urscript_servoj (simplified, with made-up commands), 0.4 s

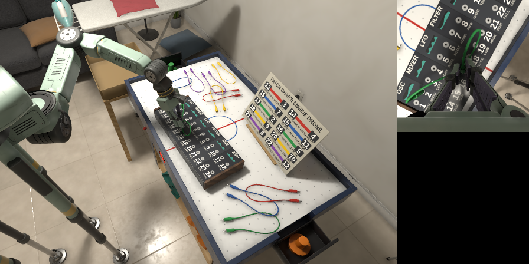R joints -45 105 88 122 74 62 3, 629 -210 860, 7 -37 -93, -98 -18 0, 11. Torso joints 602. Base. Camera 154 -723 1660, 47 41 -78, 66 -75 0
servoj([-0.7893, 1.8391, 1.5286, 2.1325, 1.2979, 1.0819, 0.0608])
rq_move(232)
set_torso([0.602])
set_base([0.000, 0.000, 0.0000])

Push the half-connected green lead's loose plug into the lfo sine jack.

servoj([-0.7937, 1.8501, 1.5003, 2.1254, 1.2696, 1.1001, 0.0715])
rq_move(253)
set_base([0.000, 0.000, -0.0004])
